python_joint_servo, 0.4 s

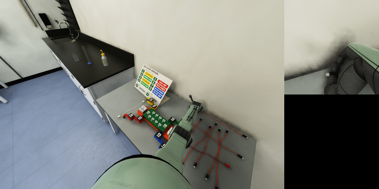R joints 40 46 41 -10 -43 59, 726 -525 -2, 49 8 -87, 11 -99 -2, 2, tips 23 42 127, 24 73 128, 8 53 86, -13 49 79. Torso joints 587. Base. Head 0 44. Camera 112 0 772, 72 0 -69, 0 -100 0
arm.servo_j([0.698, 0.798, 0.721, -0.173, -0.749, 1.024])
arm.gripper.move(0.002)
arm.move_thumb(0.023, 0.042, 0.127)
arm.move_index(0.024, 0.073, 0.128)
arm.move_middle(0.008, 0.053, 0.086)
arm.move_ring(-0.013, 0.049, 0.079)
torso.move(0.587)
base.move(0.000, 0.000, 0.000)
head.move(0.000, 0.767)

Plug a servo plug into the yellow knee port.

arm.servo_j([0.701, 0.787, 0.739, -0.167, -0.754, 1.018])
arm.gripper.move(0.012)
arm.move_thumb(0.022, 0.034, 0.129)
arm.move_index(0.023, 0.079, 0.131)
arm.move_middle(0.008, 0.053, 0.090)
